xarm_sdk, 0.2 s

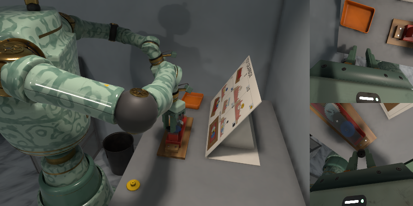R 458 -110 121, 0 0 -100, 61 -80 0, 23. L 510 240 130, 33 0 -94, -41 -90 -14, 28. Base. Camera 350 -767 623, 8 86 -51, 99 -12 -6
right.set_servo_cartesian([457.8, -110.2, 121.2, -179.9, 0.2, 37.3])
right.set_gripper_position(178)
left.set_servo_cartesian([509.5, 240.3, 130.5, -171.5, -17.7, -26.8])
left.set_gripper_position(216)
base.move(0.0, 0.0, 0.0)

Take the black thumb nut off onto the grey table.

right.set_servo_cartesian([444.3, -135.3, 108.2, -180.0, 0.2, 28.3])
right.set_gripper_position(0)
left.set_servo_cartesian([509.7, 239.9, 130.3, -171.5, -17.7, -26.8])
base.move(0.1, -0.1, 0.0)
